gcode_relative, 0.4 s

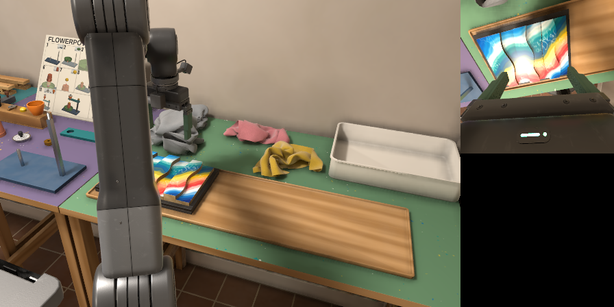R 525 212 183, 0 0 -100, -8 -100 0, 110. Base. Camera -263 -277 655, 80 32 -51, 38 -92 2

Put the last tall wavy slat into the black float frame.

G91 G1 X-0.2 Y3.9 Z5.1
